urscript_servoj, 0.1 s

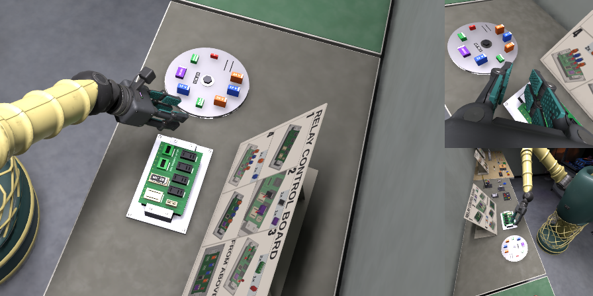R joints 139 33 35 127 45 32 97, 738 -82 106, 68 29 -67, 40 -92 1, 34. Torso joints 531. Camera 765 -838 1296, 6 49 -87, 100 2 8
servoj([2.4213, 0.5705, 0.6168, 2.2085, 0.7892, 0.5668, 1.6874])
rq_move(178)
set_torso([0.531])

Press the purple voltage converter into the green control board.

servoj([2.4069, 0.5383, 0.6117, 2.1667, 0.7527, 0.4089, 1.6193])
